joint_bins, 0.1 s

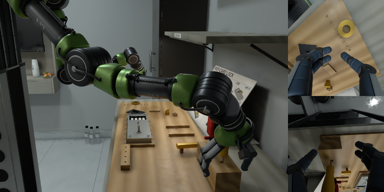R joints 33 43 47 35 -65 142, 682 -501 111, 0 25 -97, -100 -4 -1, 90, tips 0 -54 146, 12 53 147, -12 53 147. L joints 7 -1 112 -26 -80 -140, 489 316 96, 0 1 -100, 66 75 1, 21, tips 0 20 145, 12 -19 146, -12 -19 146. Torso joints 719. Base. Camera 439 -1056 465, 5 96 -27, 100 -5 0

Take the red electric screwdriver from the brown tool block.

128 131 122 129 130 126 182 128 128 128 128 128 128 128 128 128 128 128 128 128 128 128 43 128 128 128 128 128 128 128 128 128 128 128 128 128
